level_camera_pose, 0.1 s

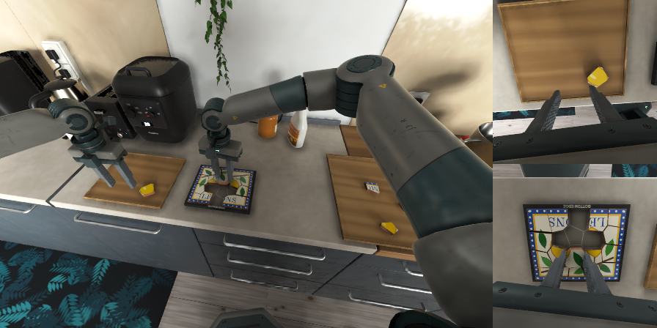R -80 537 447, 0 100 0, -96 0 29, 37. L -419 512 400, 0 100 0, 100 0 -8, 63. Base. Head -6 46. Camera 584, 0 72 69, 100 0 0
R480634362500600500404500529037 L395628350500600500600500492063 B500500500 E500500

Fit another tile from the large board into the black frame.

R480637362500600500404500529000 E501500
